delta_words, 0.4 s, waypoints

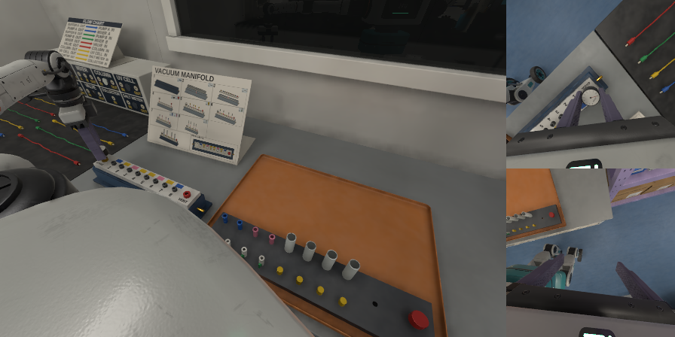R 386 124 -166, 0 100 0, 66 0 -75, 128. L -485 417 542, 0 100 0, -49 0 87, 40. Base. Head 49 42. Camera 529, 0 67 74, 100 0 0

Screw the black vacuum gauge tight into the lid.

R right 0 L right 1 near 1 cw 52 close 10 B500500500 E500500
